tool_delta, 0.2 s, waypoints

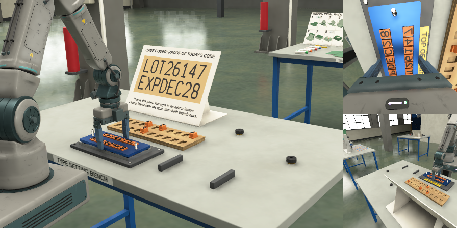R -214 498 1345, 0 100 0, 67 0 75, 100. Base. Camera 535, -1 29 96, 100 5 0

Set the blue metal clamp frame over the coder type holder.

R499501501500500500510 B500500500
